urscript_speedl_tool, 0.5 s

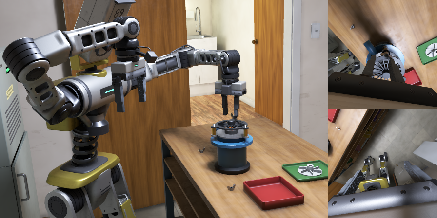R -108 274 1145, 0 100 0, -44 0 -90, 110. L 230 432 1545, 0 100 0, 83 0 -56, 34. Base. Camera 1497, -2 25 97, 100 6 0

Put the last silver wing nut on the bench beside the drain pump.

speedl(in_tool([0.000, 0.000, 0.000, 0.00, 0.00, 0.00]), a=5) # right
rq_move(0) # right
speedl(in_tool([0.018, 0.004, 0.000, 0.00, 0.00, 0.00]), a=5) # left
rq_move(175) # left
set_base([0.000, 0.000, 0.000])
